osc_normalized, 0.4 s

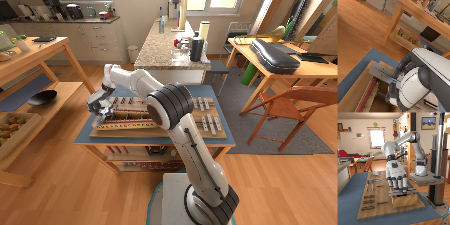R 479 559 810, -14 -1 -99, 2 100 -1, 6, tips 25 47 155, 25 84 157, 9 64 89, -14 61 79, -31 59 73. Base. Head 0 48. Camera 20 158 1348, 67 0 -74, 0 -100 0

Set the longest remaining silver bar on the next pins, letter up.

[0.000, 0.000, 0.000, 0.000, 0.000, 0.000, 0.83, -0.001, -0.017, 0.000, -0.006, 0.028, 0.000, 0.000, -0.003, 0.017, 0.001, -0.006, 0.014, -0.005, -0.004, 0.009, 0.000, 0.000, 0.000, 0.000, 0.000]
